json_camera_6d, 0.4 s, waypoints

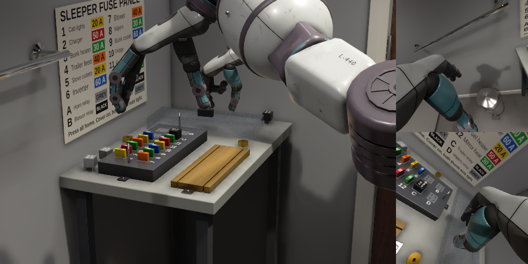R 64 -79 1808, 7 89 45, -89 -15 42, 24, tips 21 27 153, 22 90 155, 8 54 93. L -62 -56 1153, 0 95 31, 100 -1 0, 119, tips 21 13 152, 30 -130 154, 6 -130 154. Base. Camera 1408, -1 -95 -31
{"right": {"position": [0.064, -0.079, 1.808], "rotation": [-0.442, 0.431, -0.787, -0.895, -0.146, 0.422], "gripper": 0.024, "thumb": [0.021, 0.027, 0.153], "index": [0.022, 0.090, 0.155], "middle": [0.008, 0.054, 0.093]}, "left": {"position": [-0.062, -0.056, 1.153], "rotation": [-0.007, -0.315, 0.949, 1.000, -0.007, 0.005], "gripper": 0.119, "thumb": [0.021, 0.013, 0.152], "index": [0.030, -0.130, 0.154], "middle": [0.006, -0.130, 0.154]}, "base": [0.000, 0.000, 0.000]}

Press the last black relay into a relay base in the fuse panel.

{"right": {"position": [0.185, -0.094, 1.912], "rotation": [-0.472, 0.631, -0.616, -0.855, -0.157, 0.494], "gripper": 0.025, "thumb": [0.022, 0.027, 0.153], "index": [0.022, 0.089, 0.155], "middle": [0.008, 0.055, 0.093]}, "left": {"position": [-0.062, -0.056, 1.153], "rotation": [-0.007, -0.314, 0.950, 1.000, -0.007, 0.005], "gripper": 0.119, "thumb": [0.021, 0.013, 0.152], "index": [0.030, -0.130, 0.154], "middle": [0.006, -0.130, 0.154]}, "base": [0.000, 0.000, 0.000]}
